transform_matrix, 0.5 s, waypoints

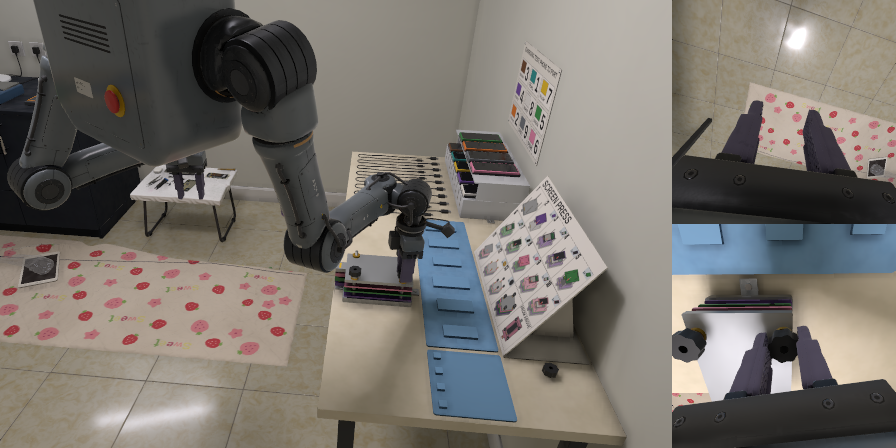R 440 -277 98, 0 0 -100, -70 -71 0, 29. L 244 292 188, 1 -1 -100, -65 76 -2, 44. Base. Camera -447 -761 828, 67 53 -52, 64 -77 3
right matrix: 0.709 -0.705 -0.003 0.440 -0.705 -0.709 0.003 -0.277 -0.004 -0.001 -1.000 0.098; gripper: 0.029
left matrix: -0.759 -0.651 0.013 0.244 -0.651 0.759 -0.012 0.292 -0.002 -0.017 -1.000 0.188; gripper: 0.044
base: 0.000 0.000 0.000

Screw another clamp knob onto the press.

right matrix: 0.709 -0.705 -0.003 0.441 -0.705 -0.709 0.003 -0.277 -0.004 -0.001 -1.000 0.098; gripper: 0.040
left matrix: -0.759 -0.651 0.013 0.244 -0.652 0.759 -0.012 0.292 -0.001 -0.018 -1.000 0.188
